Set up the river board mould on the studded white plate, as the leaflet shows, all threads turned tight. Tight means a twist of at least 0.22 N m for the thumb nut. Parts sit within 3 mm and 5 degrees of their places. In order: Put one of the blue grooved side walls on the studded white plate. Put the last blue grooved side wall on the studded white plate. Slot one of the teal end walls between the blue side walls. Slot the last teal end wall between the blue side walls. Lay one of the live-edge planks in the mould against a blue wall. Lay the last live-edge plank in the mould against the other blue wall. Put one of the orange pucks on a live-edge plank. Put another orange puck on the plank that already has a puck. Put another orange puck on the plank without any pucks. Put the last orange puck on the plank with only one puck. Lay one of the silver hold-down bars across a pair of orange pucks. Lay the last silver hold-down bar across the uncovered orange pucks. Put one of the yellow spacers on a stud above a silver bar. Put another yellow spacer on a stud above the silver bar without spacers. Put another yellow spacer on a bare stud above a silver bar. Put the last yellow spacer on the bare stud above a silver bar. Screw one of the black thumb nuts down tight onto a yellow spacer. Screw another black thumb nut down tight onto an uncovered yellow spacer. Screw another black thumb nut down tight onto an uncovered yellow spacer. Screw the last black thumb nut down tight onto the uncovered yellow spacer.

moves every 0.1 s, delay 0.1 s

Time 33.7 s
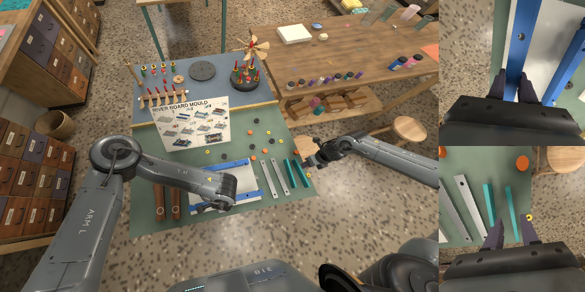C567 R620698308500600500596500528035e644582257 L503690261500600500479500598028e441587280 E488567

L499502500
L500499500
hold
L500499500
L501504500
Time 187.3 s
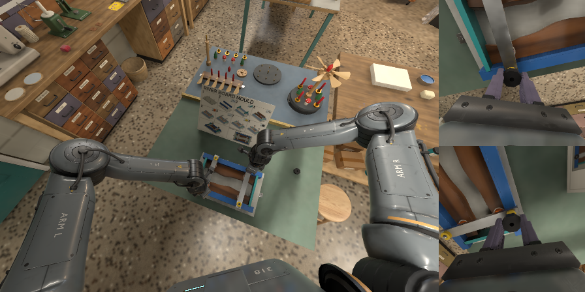C567 R543697303500600500540500592034e601581300 L479702276500600500563500422034e422585277 E488567

R499500501500455500500e503503498 L500499500500555500500e500501500
R501501499500455500500 L500499500500554500500e500499500
R500500500500455500500e500499500 L500499500500554500500e500500500
R500499500500455500500 L500499500500555500500
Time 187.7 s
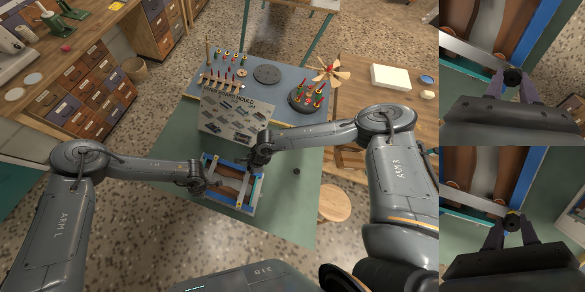C567 R543697303500600500472500596034e601581300 L479702276500600500484500401034e422585277 E488567

R500500500500458500500e498498501 L500499500500552500512
R500500501500474500500 L500499500500535500500
L500499500500516500500
R500500500500499500500 L500499500500505500500
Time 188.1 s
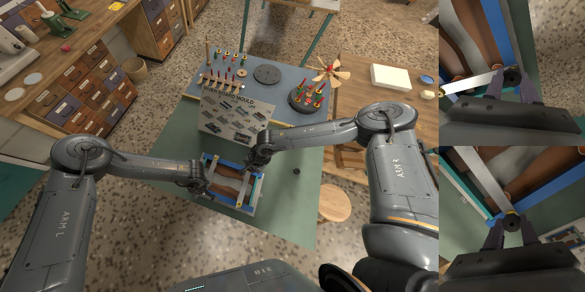C567 R543697303500600500425500566034e600581300 L479702276500600500424500435034e425582279 E488567

L500499500500501500500
hold
hold
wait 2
R500505500 L500500500500477500500
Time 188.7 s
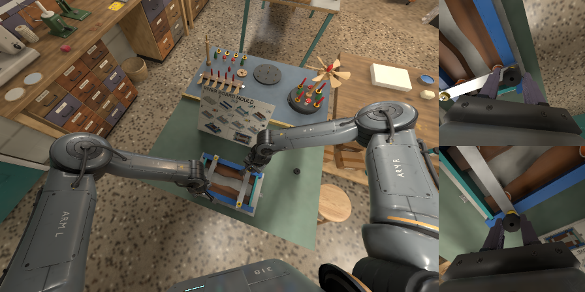C567 R543697303500600500424500565034e600580300 L479701276500600500421500439046e425581279 E488567

R501509500 L500500500500454500500
R500510499 L499501500500446500500
R500508500 L500501500500445500500
L500500501500445500500
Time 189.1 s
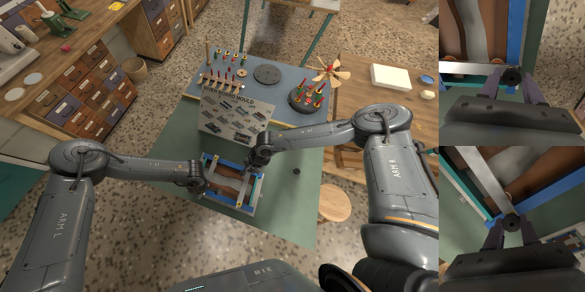C567 R543700303500600500424500565034e599582300 L479701276500600500465500406046e421586277 E488567

L501500500500446500500
L500500500500446500500
L500500500500446500500
L500500500500445501500e495512494
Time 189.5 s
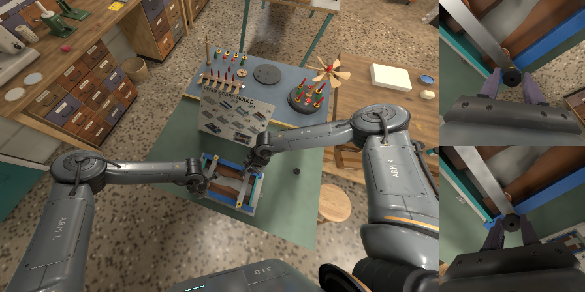C567 R543701303500600500424500565034e599583300 L480702276500600500536500407046e416594273 E488567

L500500500500445501500
L500500500500446500500
L500500499500446500500
L500500500500445500500
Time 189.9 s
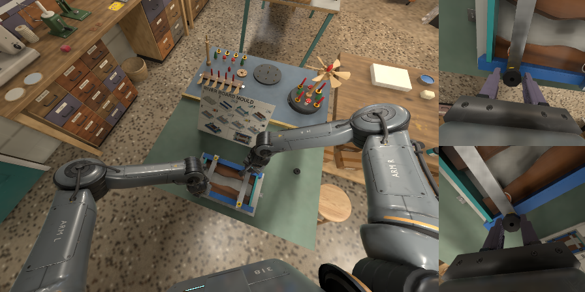C567 R543701303500600500424500565034e599583300 L479701276500600499597500475046e413600269 E488567

L501500501500445500500
L500500500500446501500e499509495
L500500500500446501500e501501500
L501500500500445500500e500499501
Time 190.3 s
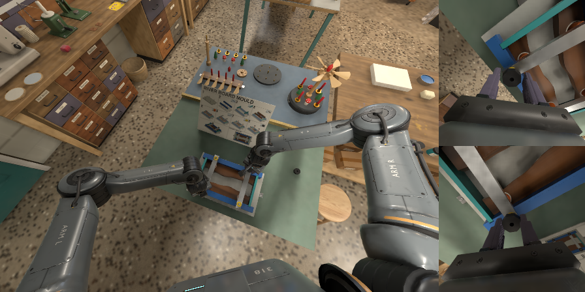C567 R543701303500600500424500565034e599583300 L479701276500600499584500555046e412606266 E488567

L500500500500445500500e500498501
L500500500500446500500e500500500
L500500500500446500500e501498501
L500500500500445500500e500500500
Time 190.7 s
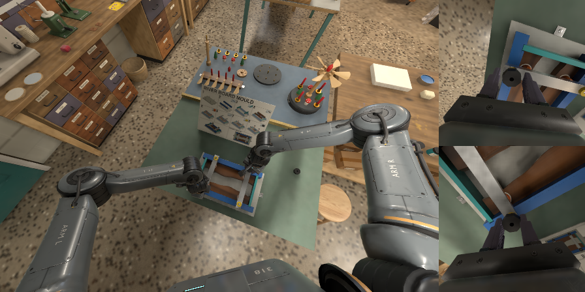C567 R543701303500600500424500565034e599583300 L479701276500600500515500599046e412606266 E488567

L500499500500445500500e501499501
L500500499500445500500
L500500500500446500500e501500500
L500500500500445500500e501499501
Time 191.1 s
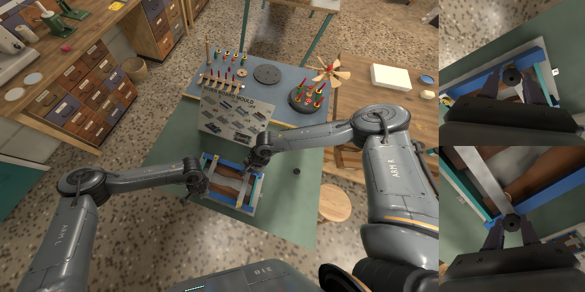C567 R543701303500600500424500565034e599583300 L479701276500600500445500584046e412606266 E488567

L500499502500448500460
L500501499499465500460
L500501499500483500460
L501500500500493500500
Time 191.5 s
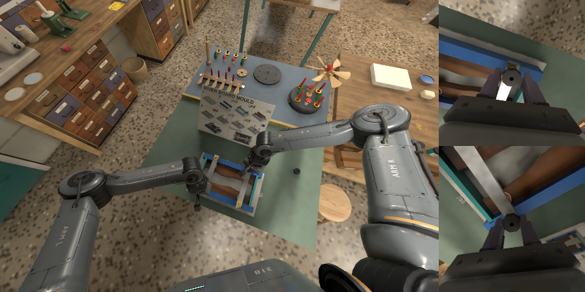C567 R543701303500600500424500565034e599583300 L479701276500600500402500517046e411608265 E488567

L500500500
L500500500500500500465
hold
hold
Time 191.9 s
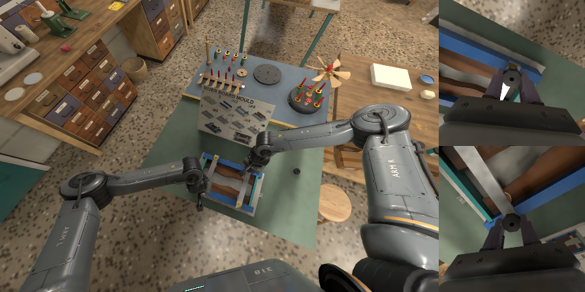C567 R543701303500600500424500565034e599583300 L479701276500600500401500511034e411608264 E488567

hold
R500503500500521500500 L500500500500524500500
R500503500500543500500 L500500500500547500500e503487508
R500503500500551500500 L500500500500554500500
R500503501500552500500 L500500500500554500500
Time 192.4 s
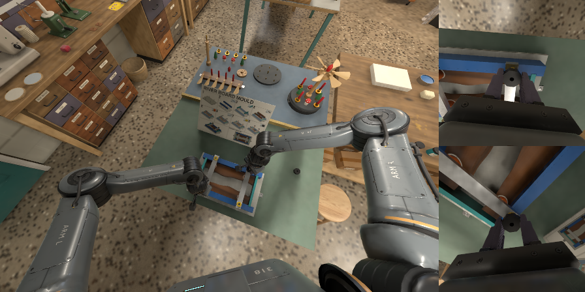C567 R543701303500600500448500585034e601585299 L479702276500600500411500545034e412606266 E488567

R500503501500552500500 L500500500500555500500e504486509
R500502501500552500500 L500500500500555500500
R500502501500553500500 L500500500500555500500e506483510
R500502501500553500500 L500500500500555500500
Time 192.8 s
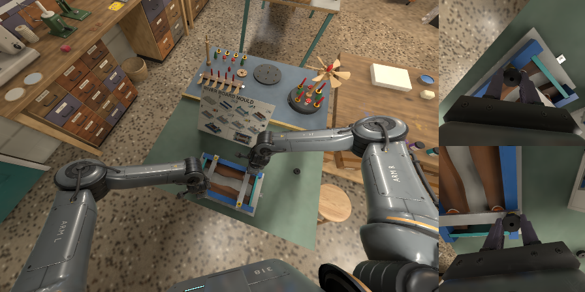C567 R543701303500600500523500597034e604590297 L479702276500600500473500596034e414600270 E488567

R500502502500552500500e504508496 L500500500500554500500
R500502502500552500500 L500500500500554500500
R500502502500552500500 L500500500500555500500e508484508
R501502502500552500500 L500500500500555500500
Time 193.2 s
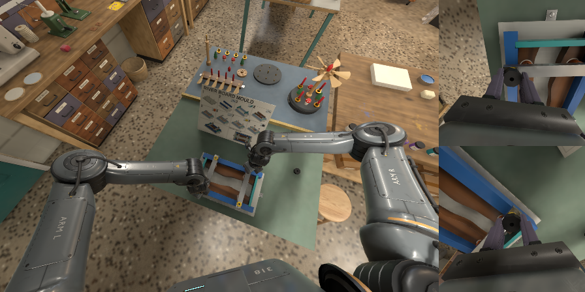C567 R543701303500600500590500543034e606593295 L479701276500600500562500578034e417593274 E488567

R501502502500552500500 L500500500500554500500e511483508
R501502502500552500500 L500500500500554500500
R501502502500553500500 L500500500500555500500e504493503
R501502502500553500500 L500500500500555500500e497501499
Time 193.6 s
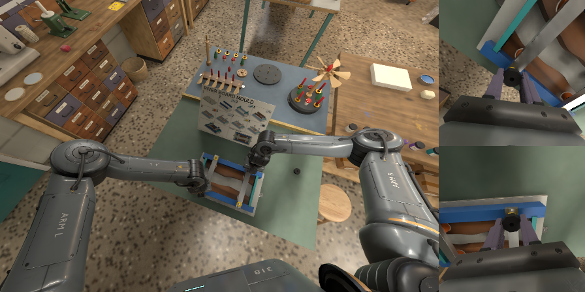C567 R543701303500600500595500467034e607598292 L479702276500600500600500506034e422586277 E488567

R502502502500552500500 L500500500499555500500e500500500
R502502502500552500500 L500500500499554500500e499500500
R502502502500552499500 L500500500500554500500e500500500
R502502502500552499500 L500499500500555500500e500499500
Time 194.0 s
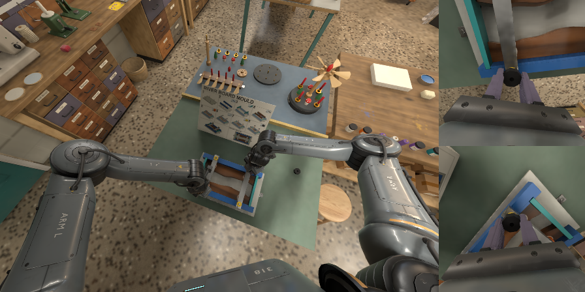C567 R543701303499600500543500410034e609601290 L480702276500600500572500430034e422586277 E488567

R502502502500552500500 L500499500500555500500e500499500
R502502501500552499500 L500499500500554500500e499499500
R502502501500552499500 L500499500500554500500e499499500
R502502501500553500500 L500499500500555500500e500499500
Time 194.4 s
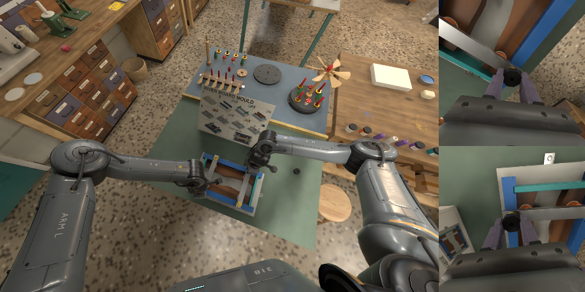C567 R543701303500600500477500403034e609605288 L480702276500600500507500400034e422586277 E488567

R502502501500552500500 L500499500500555500500e500499500
R502502501500552500500 L500499500500551500511
R502502500500552500500 L500499500500535500500
R502502500500548500500e500505497 L500499500500517500500
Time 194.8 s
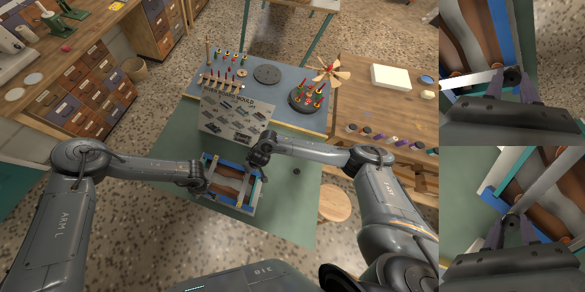C567 R543701303500600500410500457034e610608285 L479702276500600500427500431034e422585278 E488567

R502502500500530500500
R501501500500511500500
hold
hold
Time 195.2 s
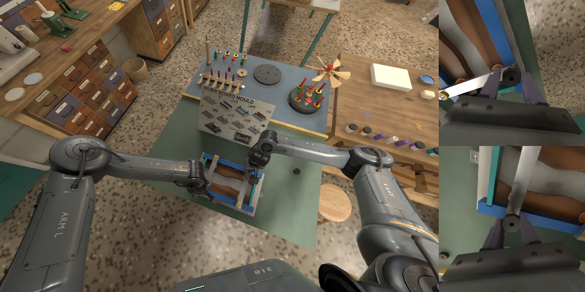C567 R543701303500600500400500491034e610609285 L479702276500600500422500438045e423583278 E488567

hold
hold
R501502500500501500512
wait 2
R501501500
hold
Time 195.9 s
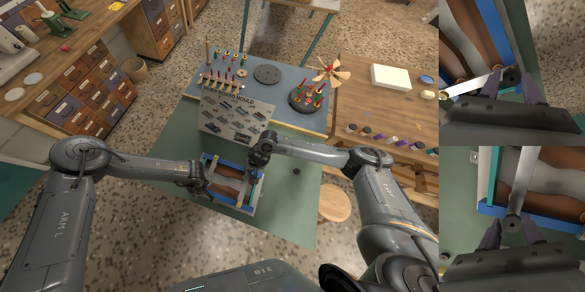C567 R543702303500600500400500492046e610610284 L479702276500600500422500438045e423583278 E488567

hold
R499500500500487500500 L500500500500488500500
R500500500500465500500 L500500500500466500500
R500500500500450500500 L500501500500451500500
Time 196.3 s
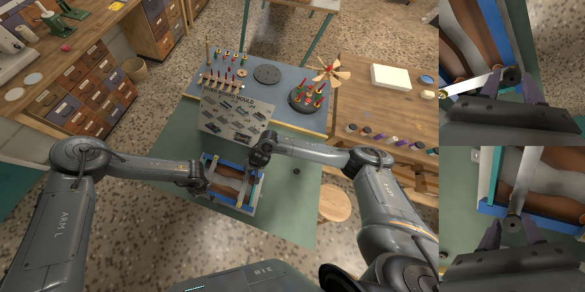C567 R543701303500600500401500484046e610609284 L480701276500600500427500432045e423584278 E488567

R500500500500446500500 L500501500500446500500
R500500500500446500500 L500500500500445500500
R500500500500445500500e498490507 L499500500500445500500
R500500500500445500500 L500500500500446500500
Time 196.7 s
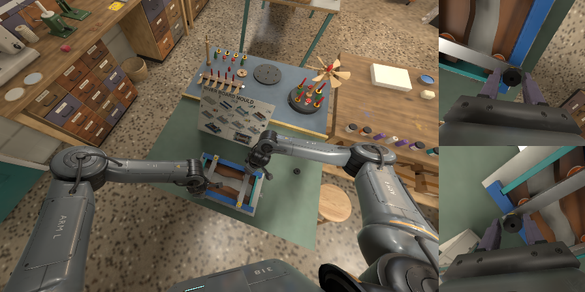C567 R543701303500600500434500425046e610607286 L479702276500600500487500401045e418591274 E488567

R500499500500445500500 L500500501500446500500
R500500500500446500500 L500500500500446500500
R500500500500446500500 L500500499500445500500
R500500500500446500500e496490507 L500500500500445500500
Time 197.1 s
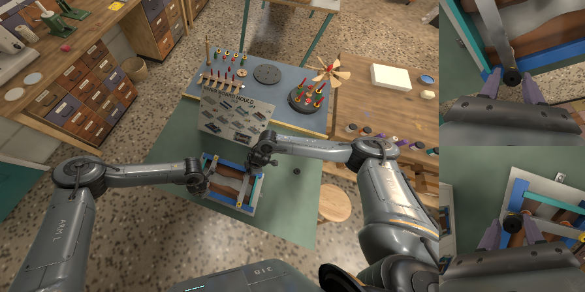C567 R543701303500600500522500402046e609603289 L479701276500600500572500431045e414598270 E488567

R499500501500445500500 L500501501500446500500
R500500501500445500500 L500500500500446500500
R501500499500446500500 L500500499500445501500e499509495
R500500499500446500500 L501500500500446500500e502501500
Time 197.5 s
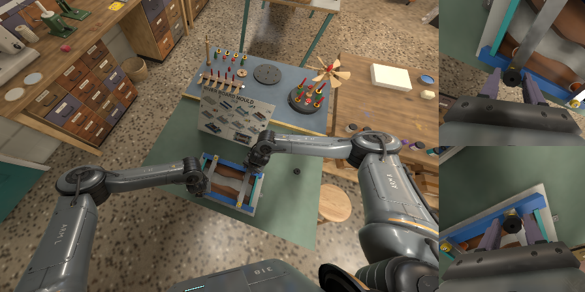C567 R543701303500600500587500451046e608599291 L479701276500600500600500507045e412605266 E488567

R500500501500445500500 L501500501500446500500e501500500
R500500501500445500500 L499500500500445500500e501498501
R500500500500446500500 L500501499500445500500
R499500499500446501500 L500500500500445500500e500500500
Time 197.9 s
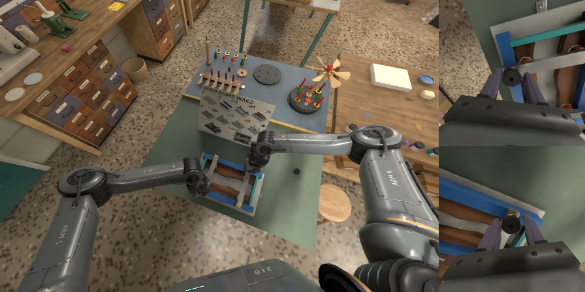C567 R543702303501600500595500532046e606595294 L479702276500600500561500579045e412606266 E488567

R500500499500445501500 L500500500500445500500e500499501
R500499501500445500500 L501499501500446500500e501498502
R501500500500446500500 L500500499499446500500e500501500
R500500500500446500500e493487507 L500500500500446500500e500498501
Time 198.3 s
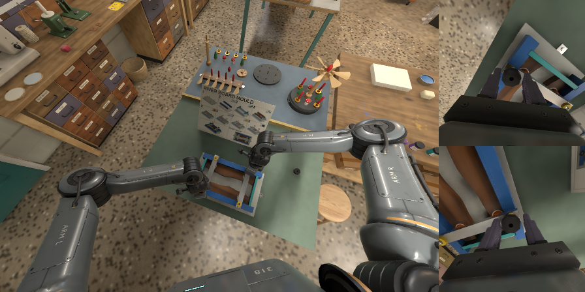C567 R543701303500600500540500592046e604591296 L480702276500600500482500598045e412606266 E488567

R500500500500446500500 L500501500500446500500e500500500
R500500500500445500500 L500500501500445500500e500501499
R500500500500445500500 L499500500500445500500e500501499
R500500500500456500460 L500500500500456500460
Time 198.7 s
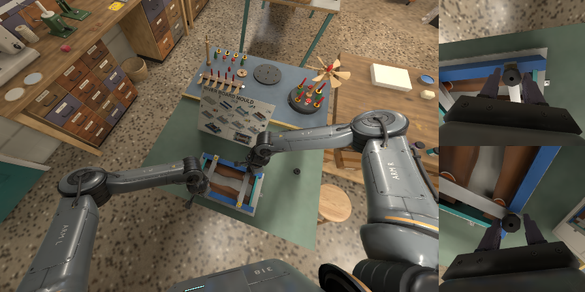C567 R543702303500600500459500591046e601586299 L479702276500600500415500553045e412606266 E488567

R500501500500475500460 L500500500500474500460
R500501500500489500460 L500500499500489500460
L500500500500497500500
R500500500 L500500500500499500460
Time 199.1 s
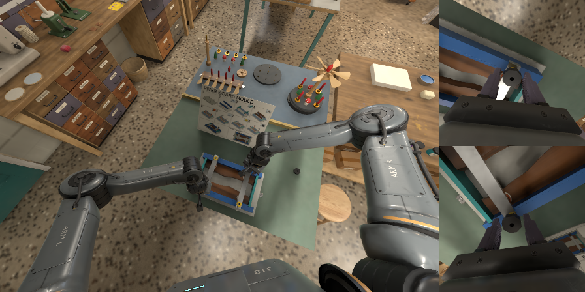C567 R543702303500600500424500565046e599583300 L479702276500600500401500511045e411608265 E488567

R500500500500500500465 L500500500500500500490
L500500500500500500490
L500500500500500500490
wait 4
R500500500500523500500 L500500500500524500500e502492506
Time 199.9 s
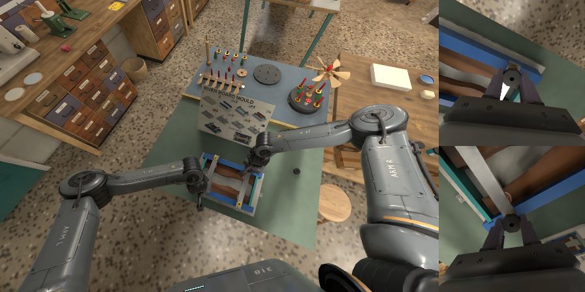C567 R543702303500600500423500564034e599583300 L479702276500600500400500510035e411608265 E488567

R500500500500546500500 L500500500500547500500
R500500500500554500500 L500500500500554500500
R499500500500555500500 L500500500500554500500e505485509
R499500501500555500500 L500500500500554500500
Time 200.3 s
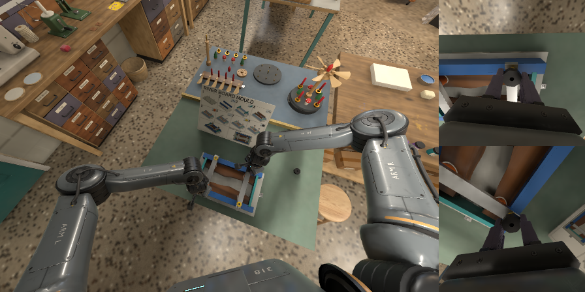C567 R543702303500600500468500595034e602587298 L479701276500600500421500561035e412603267 E488567

R499500501500555500500 L500500500500554500500
R499500501500555500500e505508495 L500500500500555500500e506485509
R499500502500555500500 L500500500500555500500
R499500502500554500500 L500500500500555500500e509484509
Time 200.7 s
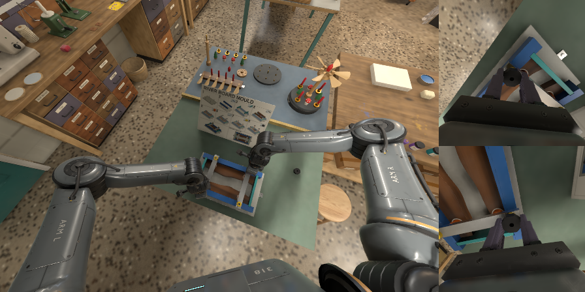C567 R543702303500600500549500587034e604592296 L480702276500600500492500600035e415597271 E488567

R500500502500554500500 L500500500500555500500
R500500503500555500500 L500500500500554500500
R500500503501555500500 L500500501500554500500e512482509
R501499503501555500500 L500500501500555500500
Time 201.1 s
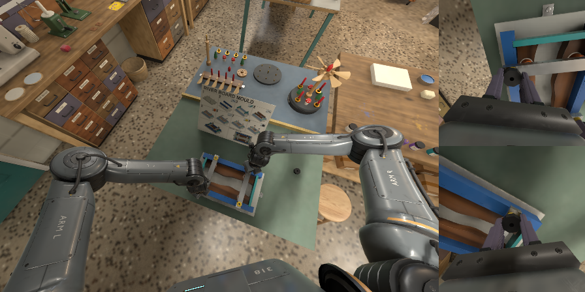C567 R543702302500600499597500522034e607596293 L480702276500600500569500573034e418590275 E488567

R501499503501555500500e503506496 L500500501500555500500e505493503
R501499503501555500500 L500500501501555500500e499502499
R502499503500555500500 L500500501501554500500e500499500
R502499503500555499500 L500500501500554500500e500500500
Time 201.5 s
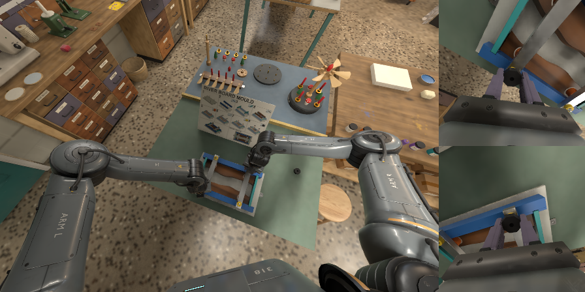C567 R543702303500600500582500443034e608600291 L480702276500600500600500497034e421586277 E488567

R503499503500555499500 L500500501500555500500e500500500
R503499502500555499500 L500500501500555500500e500500500
R503499502500555499500 L500500501500555500500e499500500
R503499501500555499500 L500499501500555500500e501497501
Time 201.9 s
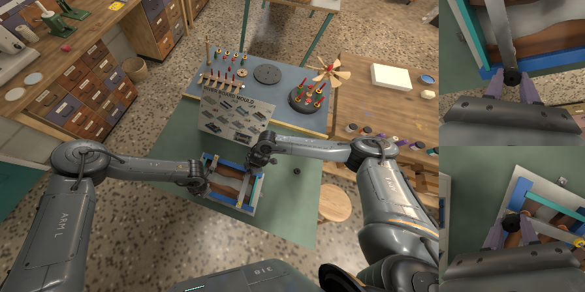C567 R542702303499600500512500401034e609603289 L479702276500600500565500424034e422586277 E488567

R503499501500555499500 L500499501500555500500e499499500
R503499501500554499500 L500499501500554500500e499499500
R503499500499554499500 L500499500500554500500e499499500
R503499500499555500500 L500499500500555500500
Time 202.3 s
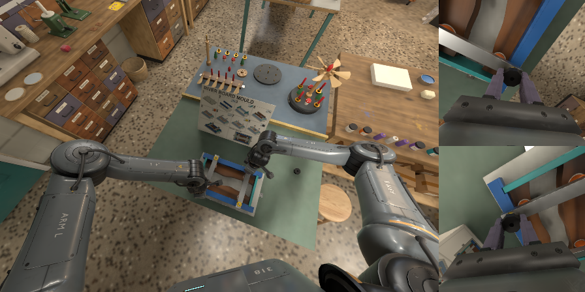C567 R542702303499600501434500425034e610607286 L479702276500600500487500401034e422586277 E488567

R502499500499552500511 L500499500500552500511
R502499499499534500500 L500499500500535500500
R502499499500516500500 L500499500500516500500
L500499500500505500500
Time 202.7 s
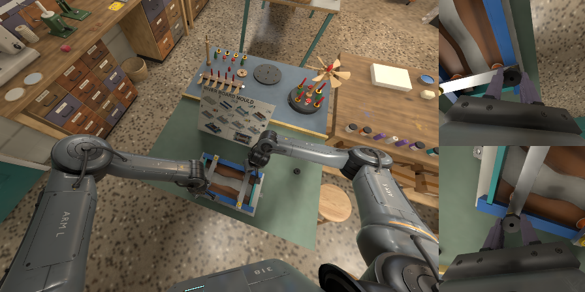C567 R543702303500600500401500486034e610610284 L479702276500600500426500433034e425582279 E488567

R500499500499501500500
R499500500
hold
hold
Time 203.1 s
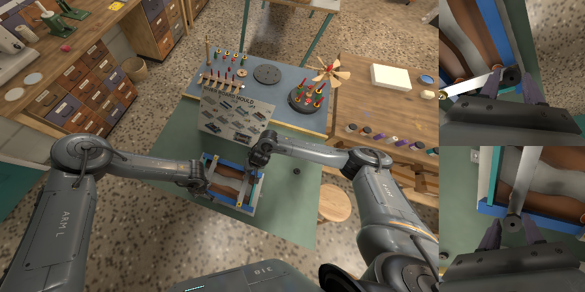C567 R543702303500600500400500491045e610610284 L479702276500600500423500437045e425582279 E488567

hold
hold
R500500500500477500500 L500500500500479500500
R500500500500453500500 L500500500500457500500
R500500500500446500500e499490507 L500500500500449500500
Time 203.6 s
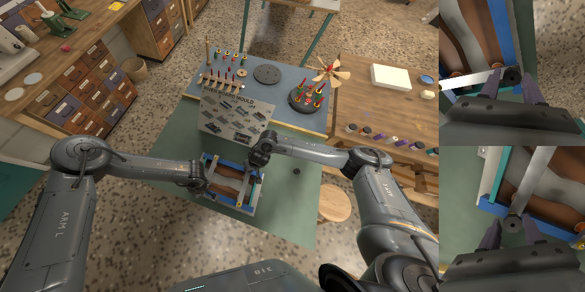C567 R543702303500600500406500466045e610610284 L479702276500600500439500421045e424583278 E488567

R500500500500446500500 L500500500500449500500
R500499500500445500500 L500500500500449500500
R499500500500445500500 L500500500500450500500
R500500500500446500500 L500500500500449500500
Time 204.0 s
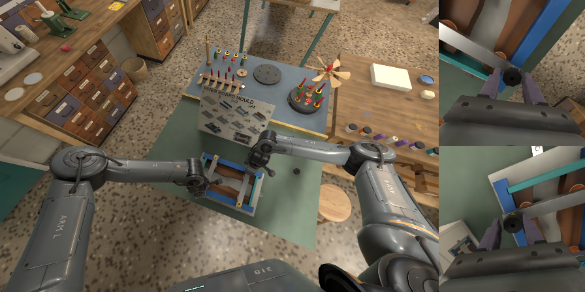C567 R543702303500600500452500412045e609606287 L479702276500600500503500400045e418590275 E488567

R500500500500446500500e499490506 L500500500500449500500
R500500500500445500500 L501500500500449500500
R500500501500445500500 L500500500500449500500
R500500500500446500500 L500501500500449501500
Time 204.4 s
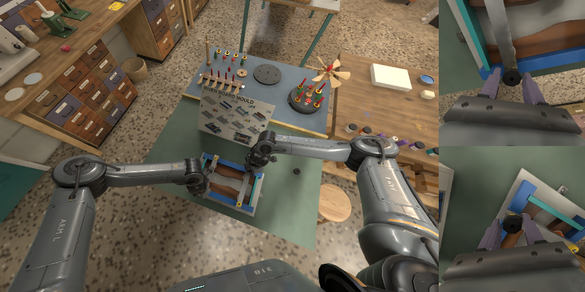C567 R543702303500600500543500410045e609603289 L480702276501600499579499439045e415597271 E488567

R500500499500446500500 L500501500500449501500
R501499500500445500500e497489506 L500500500500449500500e496511493
R500500501500445500500 L500499500500449500500
R499500501500446500500 L500500500500449500500
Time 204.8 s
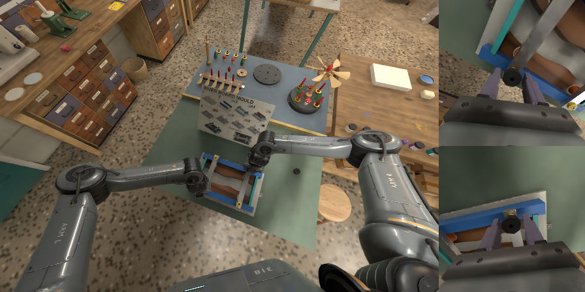C567 R543702303500600500596500472045e608599291 L479702276500600499599500512045e412603268 E488567

R500500499500446500500 L501501499500450500500e499506497
R500500499500445500500 L500500500500449501500e501500501
R500499501500445500500 L500499501500449501500e501501500
R500499501500446500500 L500500500500449500500e500499500
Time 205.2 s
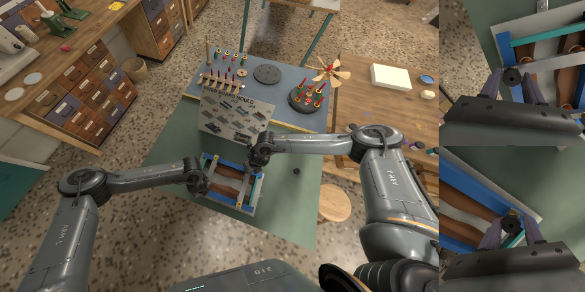C567 R543702303500600500590500543045e606595294 L479702276500600500569500572045e412606266 E488567

R500500499499446500500 L500500500500449500500
R500500500499445500500e494488507 L500500500500449500500e500499501
R500500500500445500500 L500501500500449500500e500499501
R500500500500445500500 L500499501500449500500e501497502
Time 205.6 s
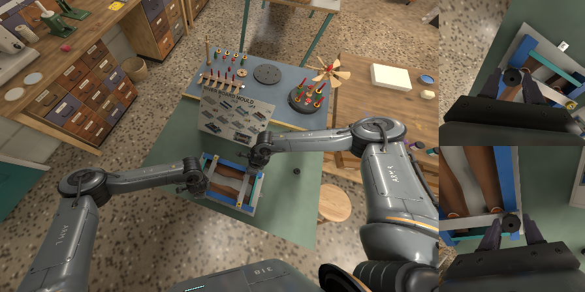C567 R543702303500600500518500598045e604590297 L479702276500600500489500599045e412606266 E488567

R500500500500446500500 L500500499500452500460e501499501
R500500500500446500500 L500500500500469500460
R500500500500449500460 L500501500500487500460
R500500500500465500460
